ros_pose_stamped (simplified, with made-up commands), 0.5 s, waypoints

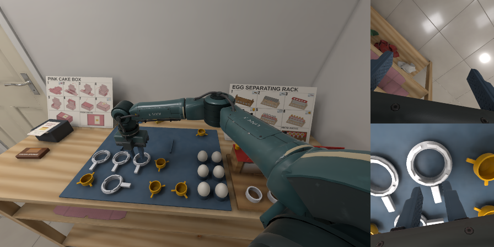R 537 -68 74, 0 0 -100, -57 -82 0, 30. L 314 474 208, 0 0 -100, 0 100 0, 110. Base. Head -31 35. Camera 105 -45 509, 70 -41 -58, -51 -86 0
right_pose: {position: {x: 0.5366, y: -0.0680, z: 0.0735}, orientation: {x: 0.954, y: -0.300, z: 0.000, w: 0.000}}
right_gripper: {position: 0.0298}
left_pose: {position: {x: 0.3140, y: 0.4744, z: 0.2076}, orientation: {x: 0.000, y: -1.000, z: 0.000, w: 0.000}}
left_gripper: {position: 0.1100}
base: {forward: 0.0000, left: 0.0000, turn_left: 0.000}
head: {pan: -0.533, tilt: 0.619}

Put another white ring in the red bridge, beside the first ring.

right_pose: {position: {x: 0.5052, y: -0.0467, z: 0.0328}, orientation: {x: 0.954, y: -0.301, z: -0.004, w: -0.002}}
left_pose: {position: {x: 0.3134, y: 0.4740, z: 0.2080}, orientation: {x: 0.000, y: -1.000, z: 0.000, w: 0.000}}
base: {forward: 0.0002, left: 0.0003, turn_left: 0.000}
